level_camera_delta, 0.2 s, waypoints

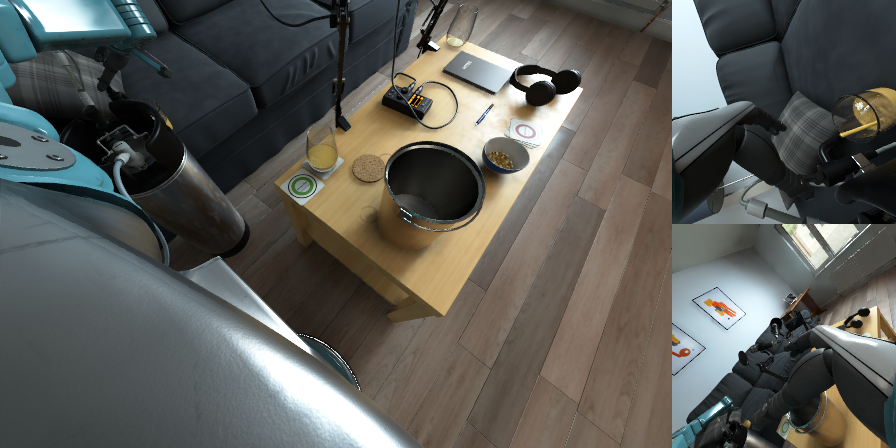R 343 94 48, -90 4 42, 43 3 90, 96, tips 15 -12 123, 21 106 124, 4 106 125. L -573 363 582, -77 58 -29, 35 0 -94, 90, tips 15 7 124, 21 -97 127, 4 -100 125. Camera 554, 0 91 42, 100 0 0

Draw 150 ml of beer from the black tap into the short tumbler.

R499500500500499500500 L498501502501500500485t503485503i500496498m501500500
